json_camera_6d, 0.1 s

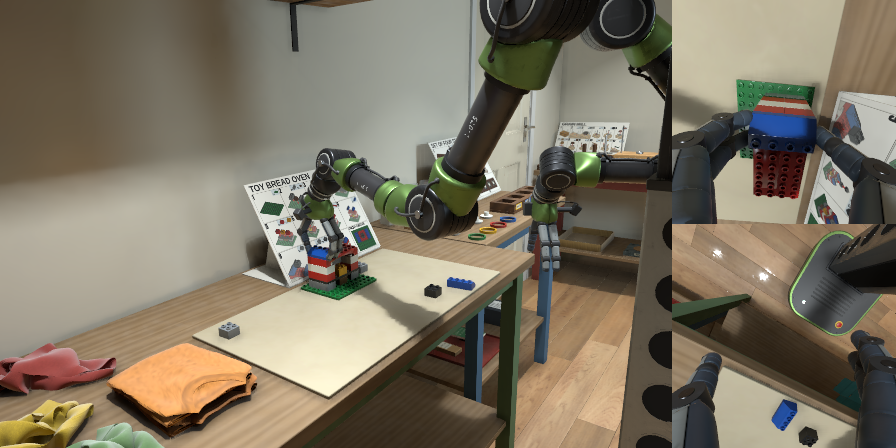R 498 75 1267, 4 96 26, -5 26 -96, 126, tips 0 -75 146, 12 75 147, -12 74 147. L -40 69 1313, 6 96 26, -77 -12 63, 57, tips 0 36 144, 12 -38 146, -12 -38 146. Base. Camera 1317, -4 -96 -26
{"right": {"position": [0.498, 0.075, 1.267], "rotation": [0.998, -0.027, -0.058, -0.049, 0.262, -0.964], "gripper": 0.126, "thumb": [0.000, -0.075, 0.146], "index": [0.012, 0.075, 0.147], "middle": [-0.012, 0.074, 0.147]}, "left": {"position": [-0.040, 0.069, 1.313], "rotation": [-0.638, 0.234, -0.734, -0.768, -0.119, 0.630], "gripper": 0.057, "thumb": [0.000, 0.036, 0.144], "index": [0.012, -0.038, 0.146], "middle": [-0.012, -0.038, 0.146]}, "base": [0.000, 0.000, 0.000]}

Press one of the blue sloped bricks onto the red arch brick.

{"right": {"position": [0.496, 0.075, 1.269], "rotation": [0.998, -0.029, -0.058, -0.049, 0.261, -0.964], "gripper": 0.126, "thumb": [0.000, -0.075, 0.146], "index": [0.012, 0.074, 0.147], "middle": [-0.012, 0.075, 0.146]}, "left": {"position": [-0.039, 0.067, 1.312], "rotation": [-0.638, 0.233, -0.734, -0.767, -0.109, 0.632], "gripper": 0.045, "thumb": [0.000, 0.037, 0.144], "index": [0.012, -0.039, 0.146], "middle": [-0.012, -0.039, 0.147]}, "base": [0.000, 0.000, 0.000]}
